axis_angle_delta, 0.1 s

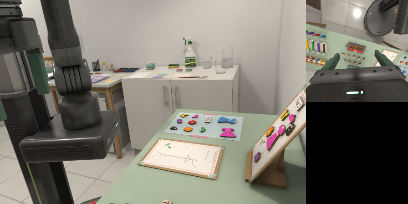R 172 -435 300, 0 0 -100, 0 100 0, 110. Base. Camera 414 -759 391, -10 94 -33, 99 7 -10

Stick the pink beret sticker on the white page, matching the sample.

position: 0.7 1.4 0.0; rotation: -0.06 0.48 -0.87 2.0
base: 0.0 0.0 0.0
